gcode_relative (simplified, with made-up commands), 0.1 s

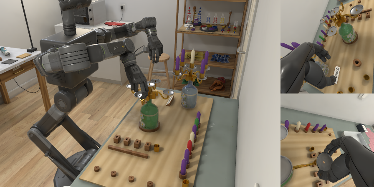R 444 -124 1033, 0 5 -100, 76 -65 -3, 48, tips 16 13 125, 23 76 126, 6 76 125, -10 42 56, -22 42 51. L 380 258 1056, 0 0 -100, -64 76 0, 47, tips 14 -16 124, 24 -78 125, 6 -77 125, -10 -40 66, -21 -39 60. Base. Camera 805 -1046 1571, -32 82 -48, 93 36 -2

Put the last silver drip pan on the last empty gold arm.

T1 G91 G1 X0.3 Y1.8 Z-1.0 A0.0 B0.0 C0.0 S33.9
T2 G91 G1 X0.0 Y0.0 Z0.0 A0.0 B0.0 C0.0 S46.4
